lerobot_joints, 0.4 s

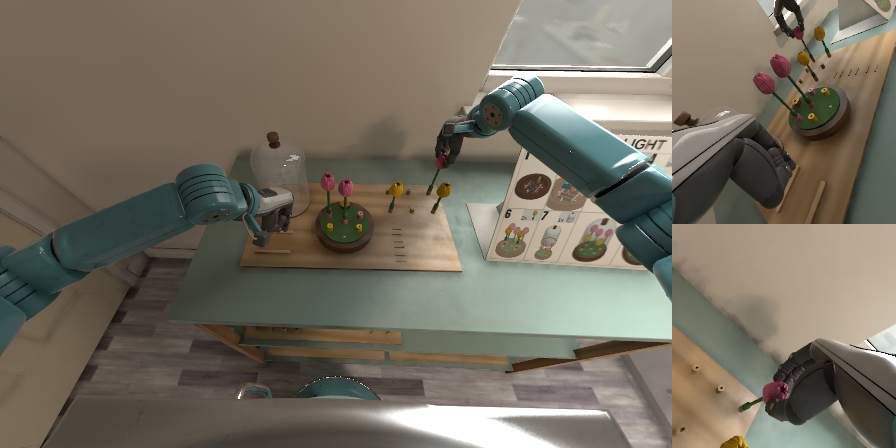R joints 74 38 -62 76 48 -66 35, 659 -263 145, 0 0 -100, 100 0 0, 24, tips 15 24 124, 24 63 126, 6 63 125. L joints 55 44 -62 121 39 -71 40, 466 127 96, 0 0 -100, -88 47 0, 0, tips 21 -44 80, 18 -47 124, 6 -43 74. Torso joints 302. Base. Camera 144 2 549, 59 1 -80, 2 -100 0
{"right_j1.pos": 74.2, "right_j2.pos": 37.5, "right_j3.pos": -62.2, "right_j4.pos": 75.8, "right_j5.pos": 48.4, "right_j6.pos": -66.4, "right_j7.pos": 35.4, "right_grip.pos": 25, "right_thumb_x.pos": 14.8, "right_thumb_y.pos": 24.4, "right_thumb_z.pos": 124.1, "right_index_x.pos": 23.9, "right_index_y.pos": 63.3, "right_index_z.pos": 125.5, "right_middle_x.pos": 6.2, "right_middle_y.pos": 62.6, "right_middle_z.pos": 125.5, "left_j1.pos": 54.7, "left_j2.pos": 44.4, "left_j3.pos": -62.1, "left_j4.pos": 120.8, "left_j5.pos": 39.2, "left_j6.pos": -71.3, "left_j7.pos": 40.2, "left_grip.pos": 0, "left_thumb_x.pos": 21.3, "left_thumb_y.pos": -44.0, "left_thumb_z.pos": 80.4, "left_index_x.pos": 17.7, "left_index_y.pos": -46.8, "left_index_z.pos": 124.2, "left_middle_x.pos": 5.9, "left_middle_y.pos": -43.3, "left_middle_z.pos": 74.4, "t1.pos": 302.4, "forward.pos": 0.0, "left.pos": 0.0, "turn_left.pos": 0.0}

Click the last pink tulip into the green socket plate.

{"right_j1.pos": 76.4, "right_j2.pos": 37.0, "right_j3.pos": -61.5, "right_j4.pos": 77.9, "right_j5.pos": 49.0, "right_j6.pos": -70.3, "right_j7.pos": 36.1, "right_grip.pos": 5, "right_thumb_x.pos": 18.0, "right_thumb_y.pos": 53.3, "right_thumb_z.pos": 114.8, "right_index_x.pos": 22.1, "right_index_y.pos": 48.7, "right_index_z.pos": 120.2, "right_middle_x.pos": 5.3, "right_middle_y.pos": 51.5, "right_middle_z.pos": 119.8, "left_j1.pos": 54.7, "left_j2.pos": 44.4, "left_j3.pos": -62.1, "left_j4.pos": 120.8, "left_j5.pos": 39.2, "left_j6.pos": -71.2, "left_j7.pos": 40.2, "left_grip.pos": 0, "left_thumb_x.pos": 21.2, "left_thumb_y.pos": -44.6, "left_thumb_z.pos": 80.1, "left_index_x.pos": 17.6, "left_index_y.pos": -47.4, "left_index_z.pos": 124.7, "left_middle_x.pos": 6.6, "left_middle_y.pos": -42.9, "left_middle_z.pos": 75.2, "t1.pos": 302.4, "forward.pos": 0.0, "left.pos": 0.1, "turn_left.pos": 0.0}
